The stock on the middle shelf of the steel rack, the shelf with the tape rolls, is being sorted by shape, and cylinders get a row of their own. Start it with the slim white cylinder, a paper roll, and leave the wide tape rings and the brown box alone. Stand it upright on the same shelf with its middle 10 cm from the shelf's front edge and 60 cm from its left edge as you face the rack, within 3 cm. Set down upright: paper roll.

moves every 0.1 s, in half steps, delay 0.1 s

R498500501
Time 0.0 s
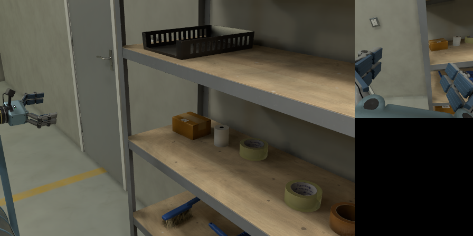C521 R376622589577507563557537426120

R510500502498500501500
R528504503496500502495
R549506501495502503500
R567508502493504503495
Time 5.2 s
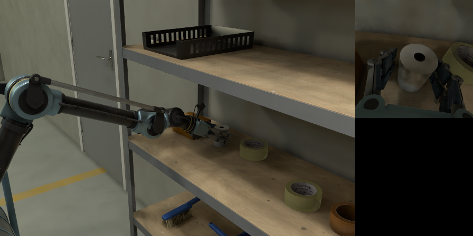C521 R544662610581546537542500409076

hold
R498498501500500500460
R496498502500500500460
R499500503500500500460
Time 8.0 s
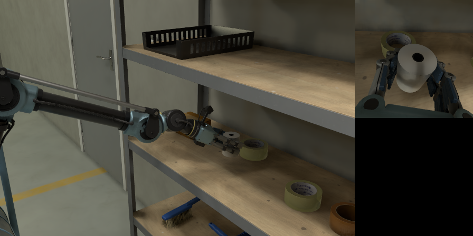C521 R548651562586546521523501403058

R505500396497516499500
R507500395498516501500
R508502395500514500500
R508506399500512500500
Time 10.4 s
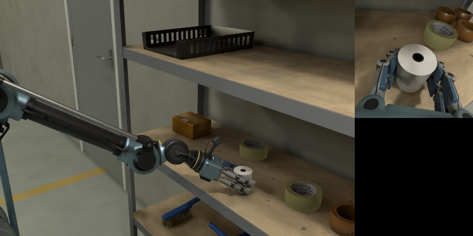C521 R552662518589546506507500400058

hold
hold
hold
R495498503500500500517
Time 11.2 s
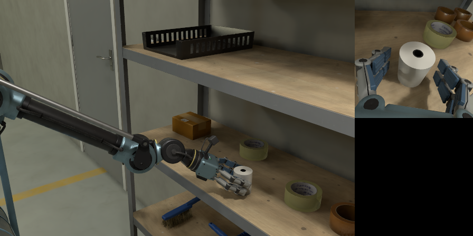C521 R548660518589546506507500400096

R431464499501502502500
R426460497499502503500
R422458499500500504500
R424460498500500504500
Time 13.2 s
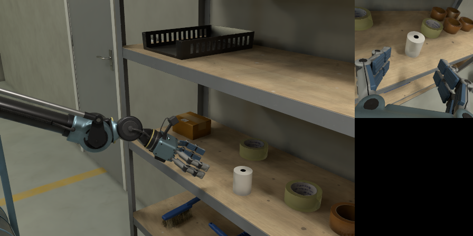C521 R516644516587550505506500400096

hold
hold
hold
hold
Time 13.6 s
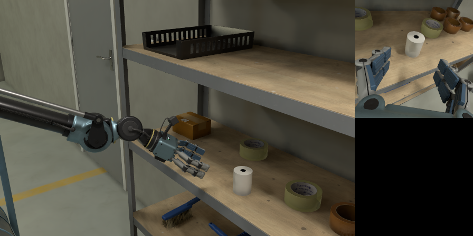C521 R516644516587550505506500400096

done
